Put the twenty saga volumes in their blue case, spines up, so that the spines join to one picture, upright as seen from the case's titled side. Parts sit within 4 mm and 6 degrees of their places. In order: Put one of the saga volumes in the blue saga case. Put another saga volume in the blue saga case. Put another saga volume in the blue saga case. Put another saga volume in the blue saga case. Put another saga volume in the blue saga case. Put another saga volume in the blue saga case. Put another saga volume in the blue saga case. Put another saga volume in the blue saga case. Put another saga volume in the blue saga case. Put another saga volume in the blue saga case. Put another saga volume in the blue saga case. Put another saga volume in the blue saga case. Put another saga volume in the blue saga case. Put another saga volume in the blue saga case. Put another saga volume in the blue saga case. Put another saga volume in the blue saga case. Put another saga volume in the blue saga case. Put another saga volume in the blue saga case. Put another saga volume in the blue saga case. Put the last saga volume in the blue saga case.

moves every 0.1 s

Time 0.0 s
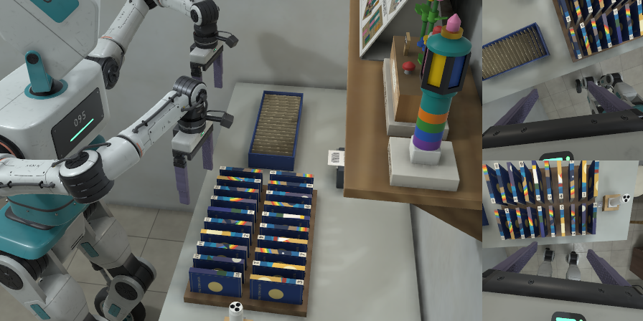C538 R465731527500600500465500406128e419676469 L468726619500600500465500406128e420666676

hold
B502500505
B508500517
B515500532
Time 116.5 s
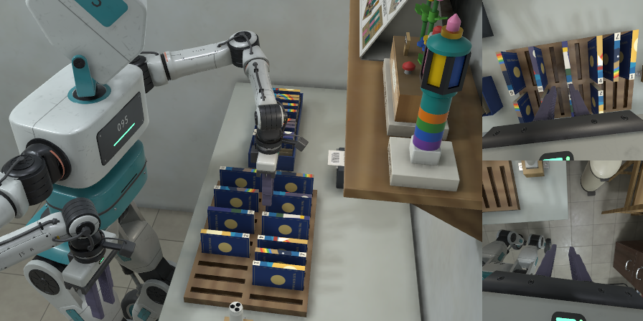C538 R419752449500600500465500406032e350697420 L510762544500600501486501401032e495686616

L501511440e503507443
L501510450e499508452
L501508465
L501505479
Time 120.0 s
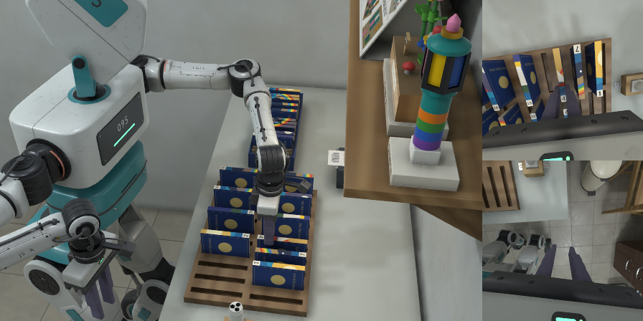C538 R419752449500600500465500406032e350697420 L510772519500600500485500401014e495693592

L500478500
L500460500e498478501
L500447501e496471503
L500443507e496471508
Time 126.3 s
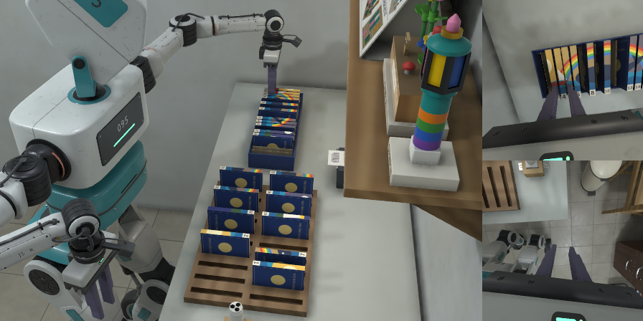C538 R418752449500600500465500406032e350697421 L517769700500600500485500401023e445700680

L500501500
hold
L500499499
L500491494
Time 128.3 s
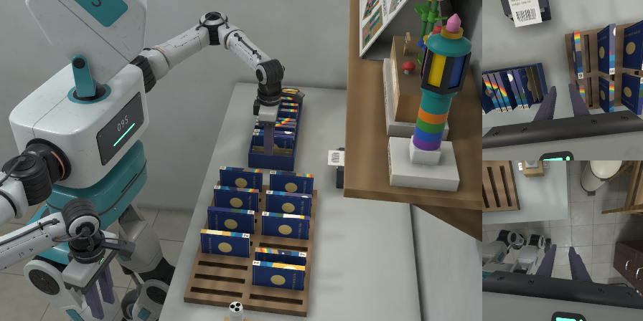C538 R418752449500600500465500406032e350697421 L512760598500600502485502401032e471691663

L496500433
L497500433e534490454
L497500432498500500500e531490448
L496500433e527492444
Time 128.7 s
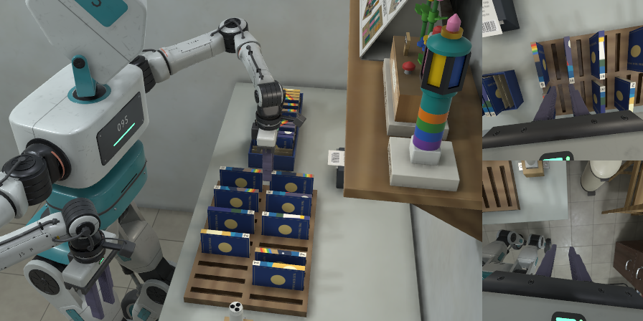C538 R419752449500600500465500406032e350697420 L510761568500600501485501401032e487686642

L496500433e522494443
L497500433499500500500
L497500433
L496501433
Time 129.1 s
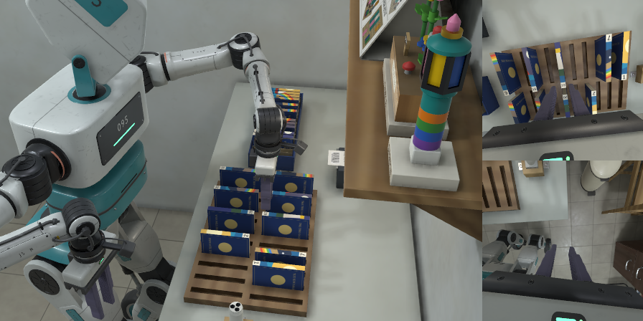C538 R418752449500600500465500406032e350697420 L508761539500600501486501401032e495685615

L497503433e501502436
L497506433e495504436
L498509435e490510436
L498510442e486512442
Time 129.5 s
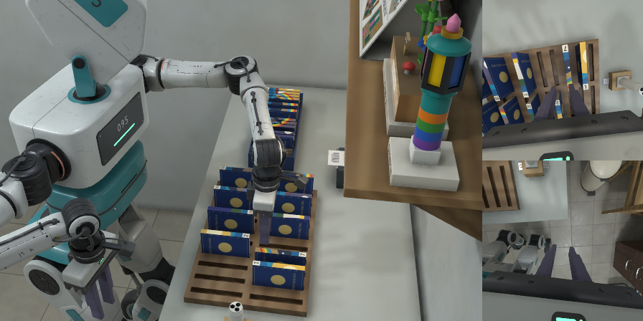C538 R418752449500600500465500406032e350697420 L507764510499600501486501401032e493687586

L499510452e484512451
L500508467e487510466
L501505480e491506480
L502503491
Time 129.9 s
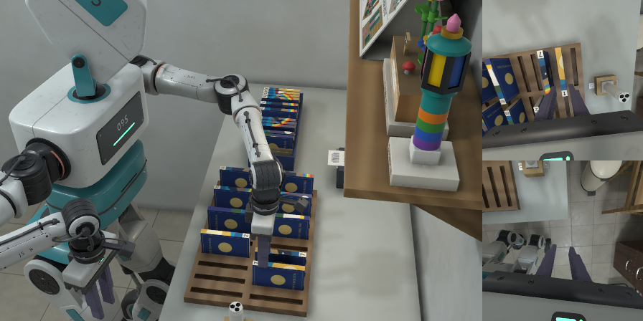C538 R418752449500600500465500406032e350696421 L506767497500600500486500401032e487692570

hold
hold
hold
hold
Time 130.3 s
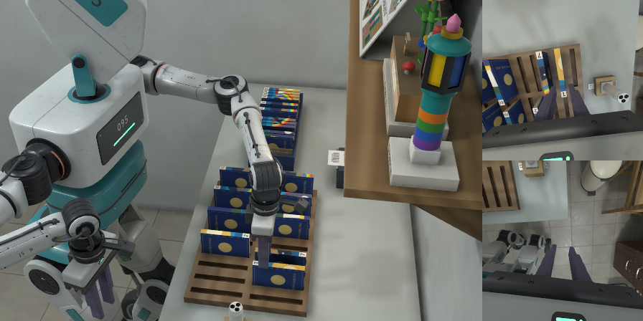C538 R418752449500600500465500406032e350697421 L506767497500600500485500401032e487692569

L501505500
L501510500
L501512500
L500510500
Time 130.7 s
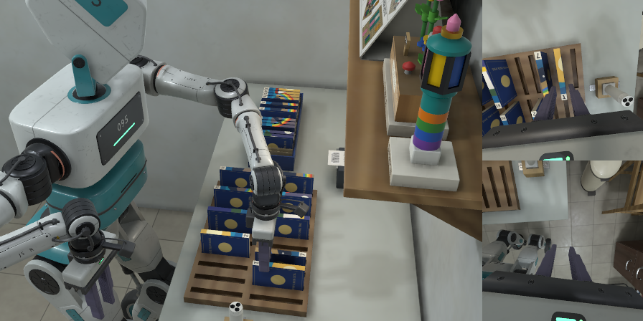C538 R419752449500600500465500406032e350697421 L507771497500600500485500401032e487694569

L500507500
L500503500
L500501500
L500500500500501500468
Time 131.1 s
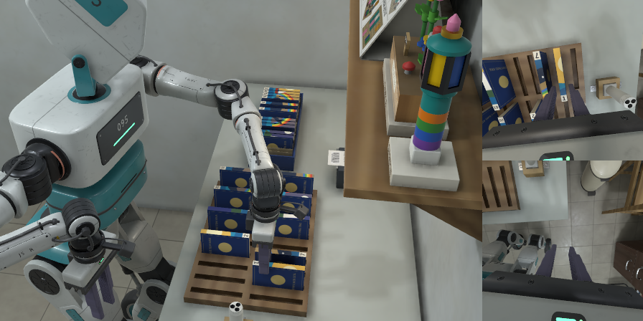C538 R418752449500600500465500406032e350697421 L507772497500600500485500401032e487695569

L500500500
L500500500500500500500
hold
hold
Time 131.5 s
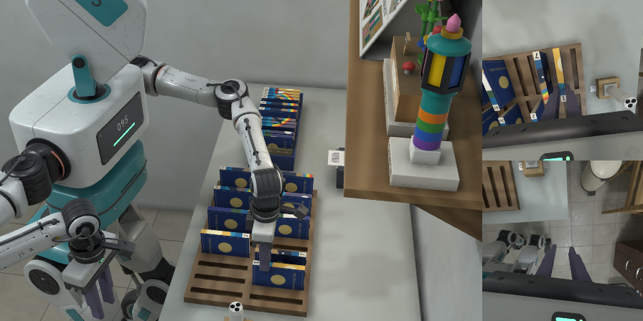C538 R418752449500600500465500406032e350697421 L507772497500600500485500401014e487695569

hold
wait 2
L500491500
L500479500
L500460500
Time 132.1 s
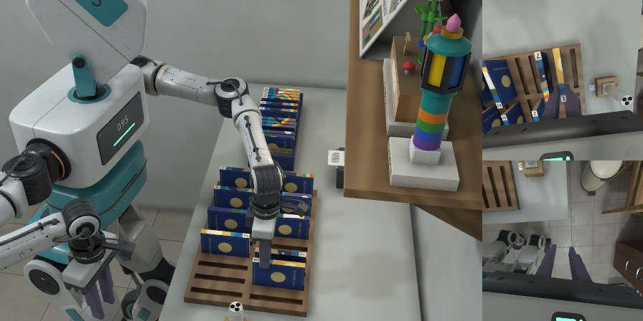C538 R419752449500600500465500406032e350697421 L507768497500600500485500401014e487693569

L500446501e497471502
L501443507e498468507
L501450516e502472515
L501467529e509480530
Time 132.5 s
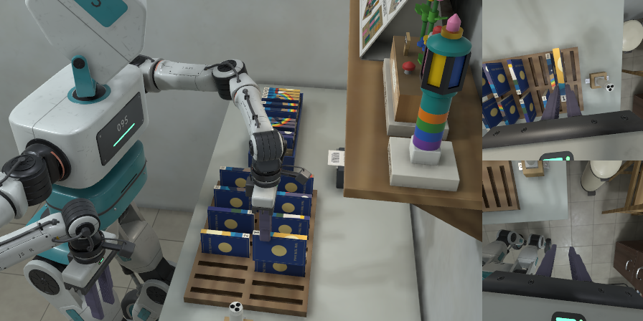C538 R418752449500600500465500406032e350697421 L507745500500600500485500401014e487681573

L502484542e514487544
L504495554e516494556
L504498562e513496562
L503500565e508499564
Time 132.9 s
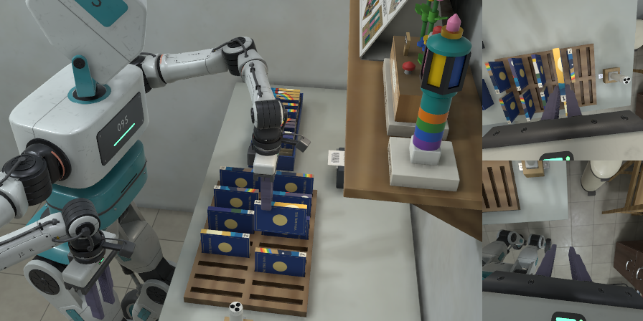C538 R419752449500600500465500406032e350697421 L508741522501600499485499401014e493677596

L503501566e502501563
L504501565e497503561
L504501565e492504560
L504501566e487506559
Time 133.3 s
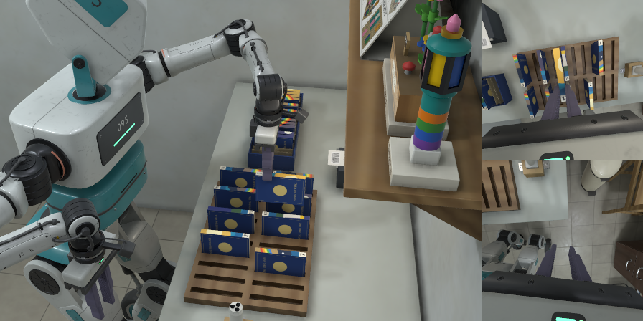C538 R419752449500600500465500406032e350697421 L509741550500600499485499401014e492678624

L504501566e483509556
L504500565e478509554
L504500565
L504500565
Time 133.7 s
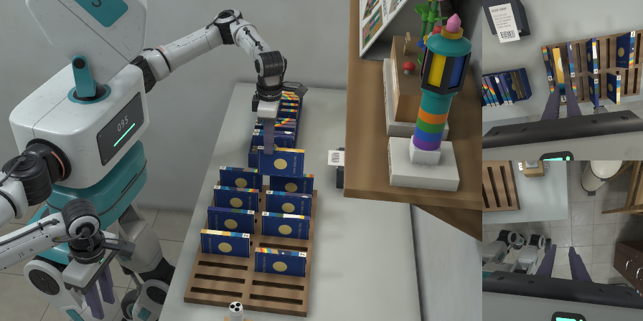C538 R418752449500600500465500406032e350697421 L511741579500600499485499401014e482682648

L504500565
L504500565
L504500565
L505500565
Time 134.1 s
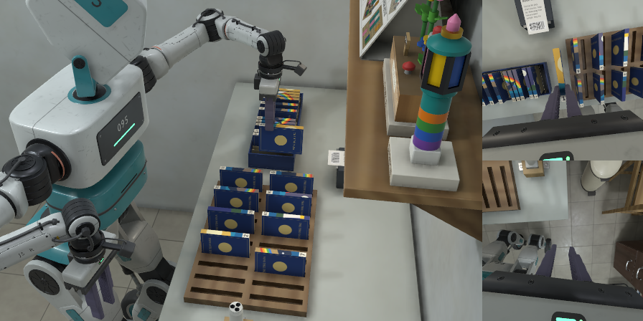C538 R419752449500600500465500406032e350697421 L512741607500600499485499401014e468689666

L505500565
L504500565
L504500565
L505499565501499499500
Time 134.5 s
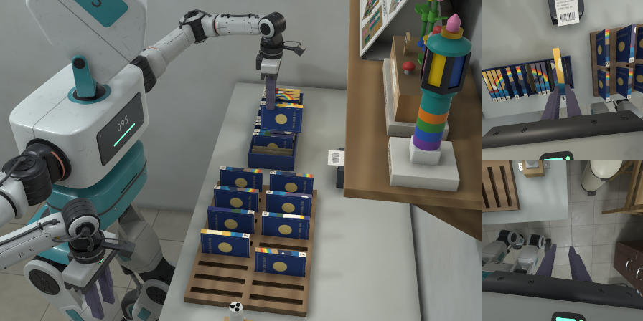C538 R419752449500600500465500406032e350697421 L514741635500600499485499401014e454695676

L505500565
L505500565
L505500566502500500500
L505499565
